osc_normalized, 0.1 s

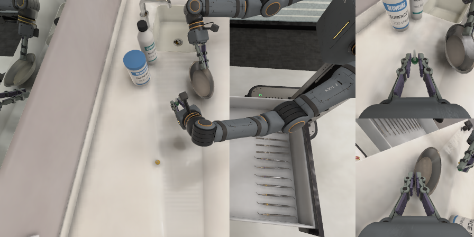R 600 112 896, -28 76 -59, 62 61 49, 5. L 697 317 925, 43 -68 -59, -84 -54 -1, 17. Camera 630 663 1653, 8 -36 -93, -99 -9 -5

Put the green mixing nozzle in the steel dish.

[0.000, 0.000, 0.000, 0.000, 0.000, 0.000, 0.99, -0.066, -0.117, 0.033, -0.007, 0.005, -0.038, 0.78]
